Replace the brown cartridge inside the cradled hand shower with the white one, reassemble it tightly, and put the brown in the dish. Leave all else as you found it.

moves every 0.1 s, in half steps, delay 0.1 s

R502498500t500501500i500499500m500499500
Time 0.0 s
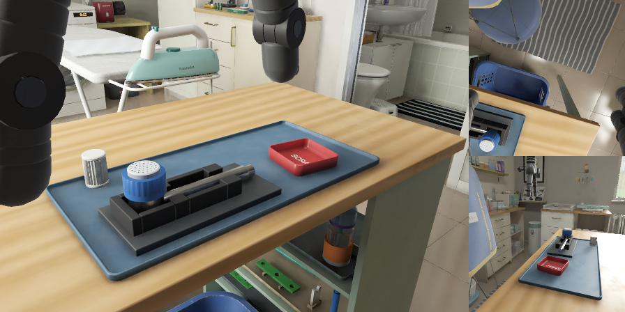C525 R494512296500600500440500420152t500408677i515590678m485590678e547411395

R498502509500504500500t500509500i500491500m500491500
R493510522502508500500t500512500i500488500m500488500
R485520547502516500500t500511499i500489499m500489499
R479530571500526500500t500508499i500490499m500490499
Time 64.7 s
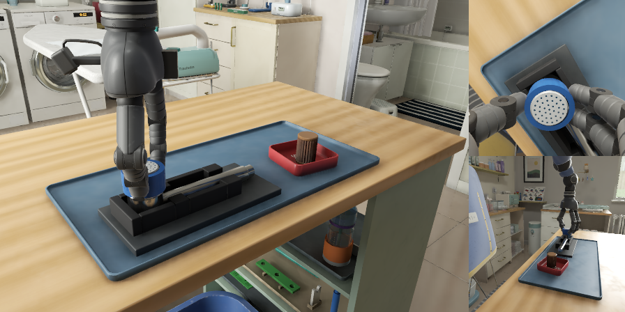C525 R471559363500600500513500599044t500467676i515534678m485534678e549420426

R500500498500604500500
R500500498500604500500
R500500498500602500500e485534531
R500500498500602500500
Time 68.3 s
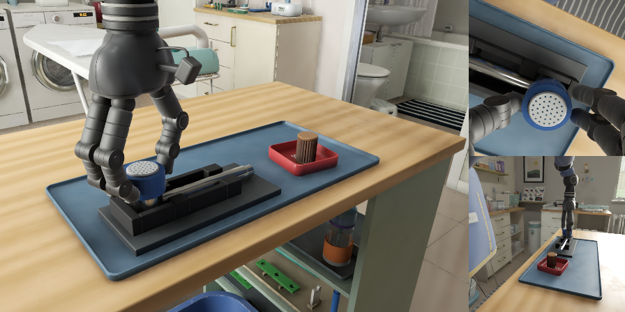C525 R472560364500600500463500407056t500460676i515538678m485539678e543437440

R500496498500400500500i500501500e508474482
R499498496500398500500
R499498496500398500500e511470477
R500498498500398500500
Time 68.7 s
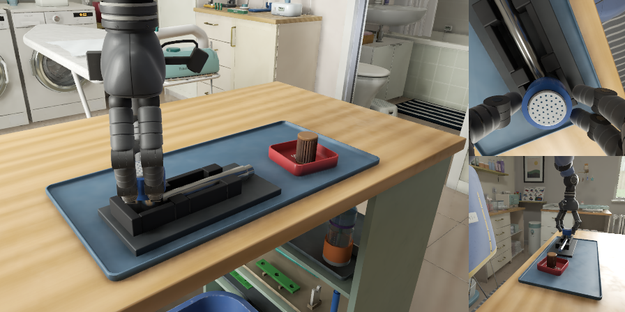C525 R471560364500600500536500407057t500460676i515539678m485539678e545430435

R500496498500400500500e512472474
R499498496500400500500
R499498496500398500500e510472473
R501498496500398500500
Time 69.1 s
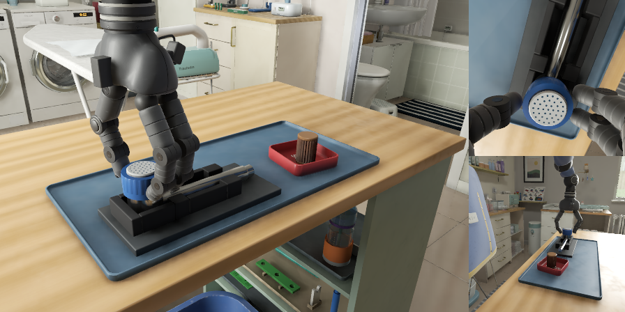C525 R471560364500600500585500448057t500460676i515539678m485539678e547426431

R501498498500398500500e511472470
R501498498500398500500
R501496496500398500500e513472468
R501498496498400500500
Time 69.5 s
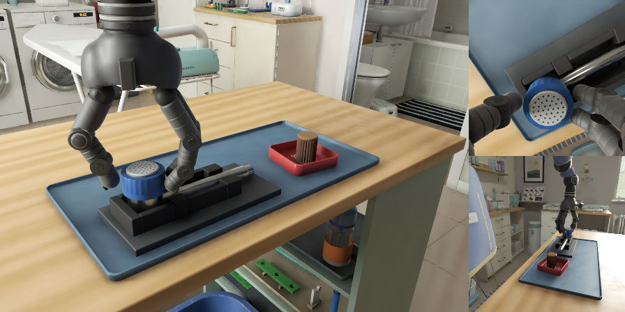C525 R471560363500600500598500520057t500460676i515539678m485539678e550419424

R501498496498400500500e510474467
R501498498500400500500t500503500i500497500m500497500
R501496498500408500500t500505500i500496500m500495500
R501498496500424500500i500496500
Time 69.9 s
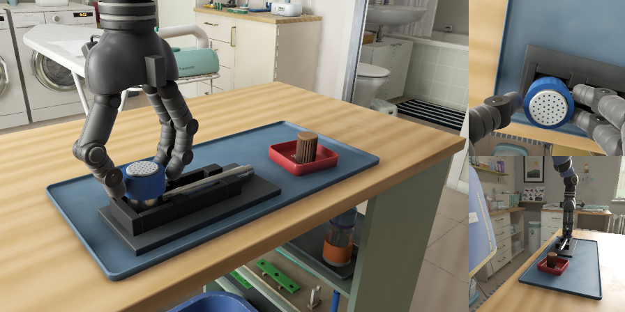C525 R471560363500600500552500585052t500462676i515537678m485537678e553412414

R500498498500454500500t500505500i500496500m500495500
Rt500505500i500500501m500500501
Rt500504499i500497499m500497499
Rt500515496i500487497m500487497
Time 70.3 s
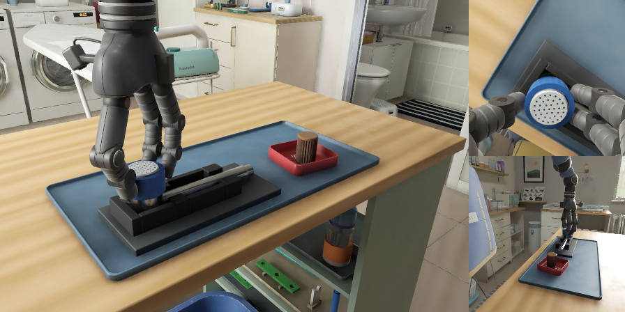C525 R471560363500600500534500594048t500466677i515537678m485535678e553411412

R501498498500502500500t500525491i500478494m500479494
R501498498500524502500t500522492i500482495m500482495e498506509
R500498498500554502500t500517495i500487497m500486497
R500498498500578500500t500513496i500489497m500489497e489522532
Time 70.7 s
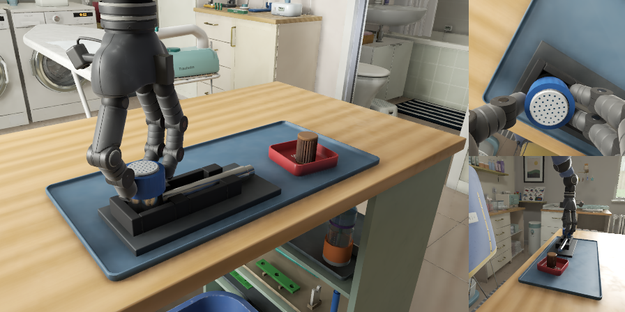C525 R471560363500600500551500586044t500467676i515535678m485533678e553412414

R500498498500594500500t500511497i500491498m500491498
R500498498500600500500t500510497i500492498e485530539
R500498498500602500500t500509498i500493499m500492499
R500498498500602500500m500493499e485532537
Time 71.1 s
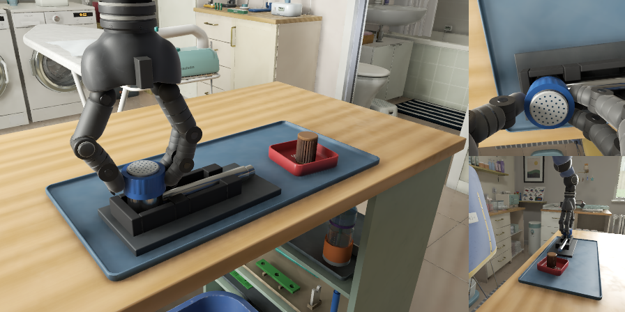C525 R471560363500600500591500540045t500466676i515535678m485533678e551416420

R501500498500602500500t500508498
R501500498502602500500i500494499m500493498e485530531
R502498500502602500500
R501498498500602500500t500508498m500494498e486532528
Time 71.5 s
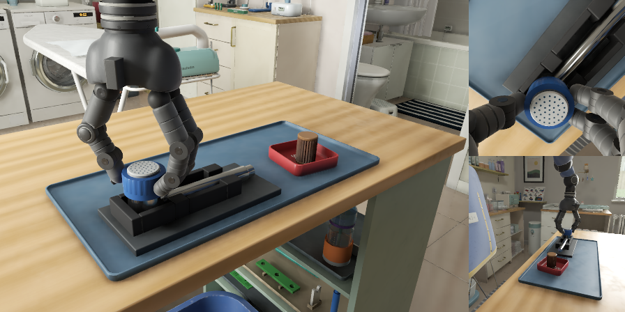C525 R471560364500600500594500467046t500466676i515535678m485534678e548422428

R501498498500602500500
R501498498500602500500
R501498498500602500500m500494499e484532525
R501498498500600498500
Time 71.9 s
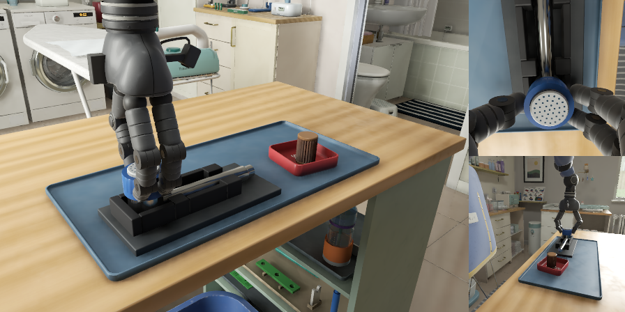C525 R471560364499600500537500407046t500466676i515535678m485534678e545431436

R503500497500602498500e485532520
R501500496500602500500
R501498496502600500500
R501498496500600500500e486532518
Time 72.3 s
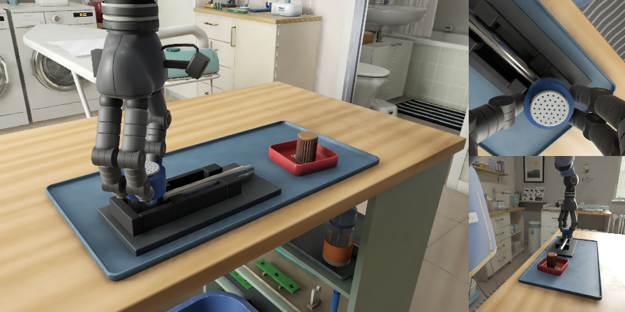C525 R472560364500600500465500406046t500466676i515535678m485533678e543437440

R501498496500598500500
R501498496500598500500e490530517
R501500496500596500500
R501498496500588500500
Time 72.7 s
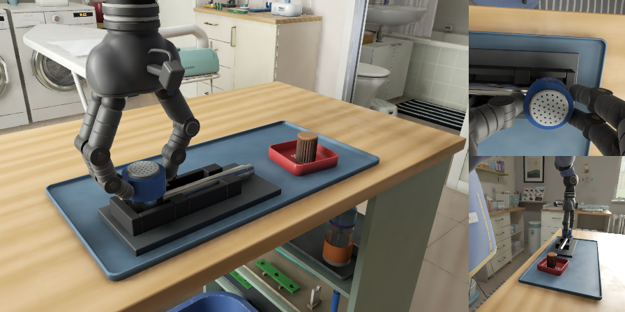C525 R472560364500600500416500446046t500465676i515534678m485533678e541441443

R499498496500574500500t500507499i500496499m500496499e490520509
R499498494500550500500t500502500i500499500m500498500
R500498494500526500500t500499500i500501500m500501500
R501498496500506500500t500499500i500502500m500502500
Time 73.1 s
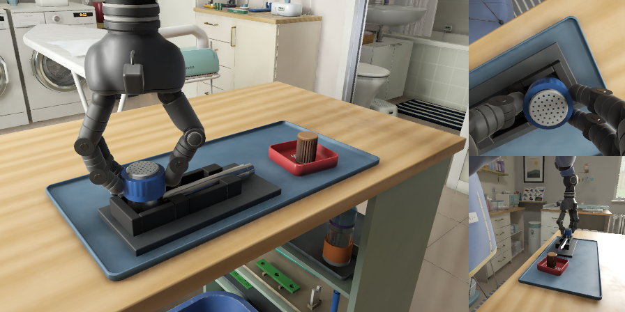C525 R472560364500600500401500489047t500464677i515534678m485533678e540445445

R499498496500490500500t500497500i500504500m500503500
R500498498502466500500t500497500m500504500
R500498498502442500500e504486491
R500498498500422500500
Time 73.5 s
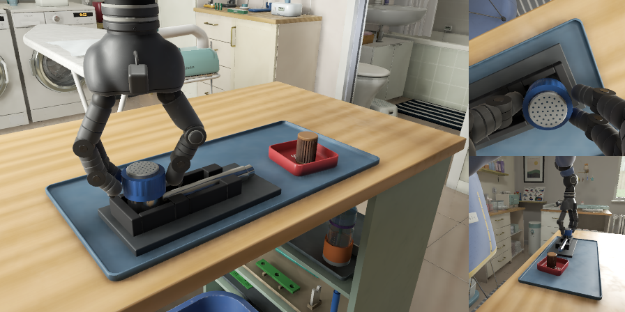C525 R472560364500600500403500474054t500461677i515538678m485537678e540445445

R500498498500410500500t500499500e510476489
R500498500500404500500t500499500m500501500
R500498500500402500500i500501500e511474485
R500498498500402500500
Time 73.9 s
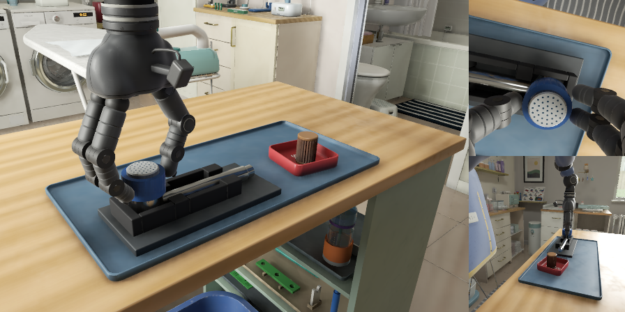C525 R472560364500600500440500420056t500460677i515538678m485538678e541440442

R500498498500400500500e512472481
R500498498500400500500
R500498498500400500500e509472479
R499498496500398500500
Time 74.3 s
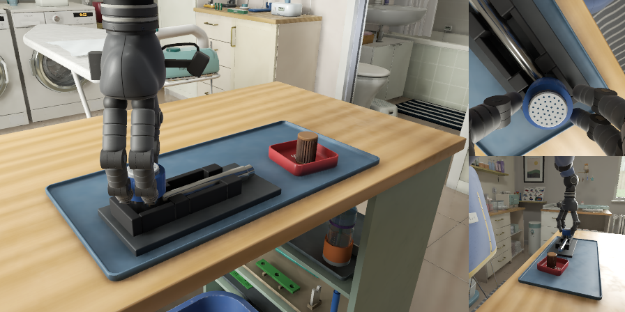C525 R472560364500600500509500400056t500460677i515539678m485539678e544434438

R499498496500398500500e508472475
R500498498500398500500
R500498498500398500500e512472474
R501498496500398500500
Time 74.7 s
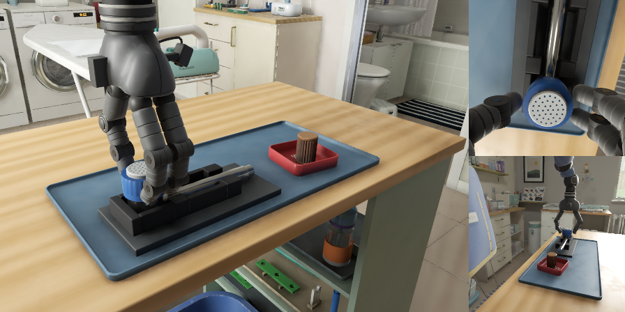C525 R471560364500600500575500434056t500460677i515539678m485539678e546427433

R500498494500398500500e511472470
R501498496500400500500
R500498498500400500500e511474470
R501498498498398500500
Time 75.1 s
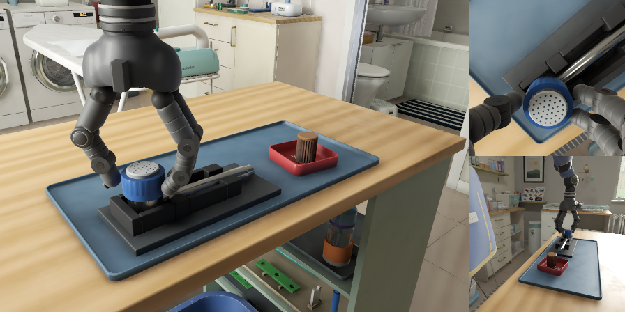C525 R471560363500600500599500512056t500460677i515539678m485539678e549420424

R501498496498400500500t500505500i500495500m500495500e511474468
R501498496500414500500
R501496498500432502500t500505500i500495500
R501498498500462500500t500505500i500500501m500500501
